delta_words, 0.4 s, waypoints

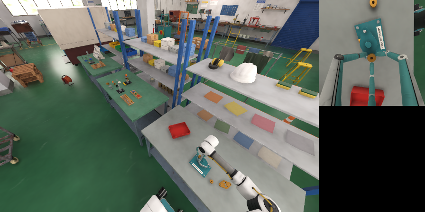R 367 1016 356, 0 100 0, -100 0 5, 35, tips 0 -24 199, 21 12 199, -20 12 199. Base. Camera 1987, 0 71 71, 100 0 0

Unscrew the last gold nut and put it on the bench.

R right 0 cw 63 open 1t500500500i500500500m499500500
